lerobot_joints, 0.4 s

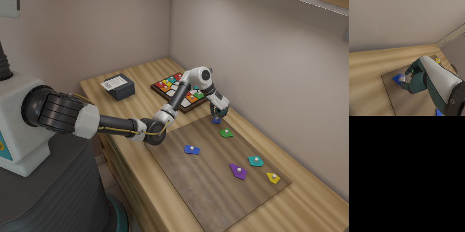R joints 47 31 72 -11 -102 67, 528 -571 50, 0 0 -100, 1 -100 0, 11, tips 15 28 125, 15 66 126, 6 44 74, -10 40 66, -22 39 60. Torso joints 233. Base. Camera -301 -638 772, 70 23 -68, 36 -93 4
{"j1.pos": 47.4, "j2.pos": 31.2, "j3.pos": 71.6, "j4.pos": -11.3, "j5.pos": -101.8, "j6.pos": 67.3, "grip.pos": 12, "thumb_x.pos": 14.9, "thumb_y.pos": 28.3, "thumb_z.pos": 124.7, "index_x.pos": 14.8, "index_y.pos": 65.9, "index_z.pos": 125.7, "middle_x.pos": 6.2, "middle_y.pos": 43.6, "middle_z.pos": 74.0, "ring_x.pos": -9.6, "ring_y.pos": 40.4, "ring_z.pos": 66.0, "little_x.pos": -21.7, "little_y.pos": 39.4, "little_z.pos": 59.7, "t1.pos": 233.4, "forward.pos": 0.0, "left.pos": 0.0, "turn_left.pos": 0.0}

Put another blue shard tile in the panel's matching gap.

{"j1.pos": 47.0, "j2.pos": 31.1, "j3.pos": 71.3, "j4.pos": -11.3, "j5.pos": -101.3, "j6.pos": 67.6, "grip.pos": 12, "thumb_x.pos": 15.0, "thumb_y.pos": 28.4, "thumb_z.pos": 123.9, "index_x.pos": 15.3, "index_y.pos": 66.1, "index_z.pos": 125.1, "middle_x.pos": 6.1, "middle_y.pos": 43.7, "middle_z.pos": 74.2, "ring_x.pos": -9.6, "ring_y.pos": 40.4, "ring_z.pos": 65.4, "little_x.pos": -21.4, "little_y.pos": 39.1, "little_z.pos": 58.9, "t1.pos": 233.4, "forward.pos": -0.1, "left.pos": 0.2, "turn_left.pos": 0.0}
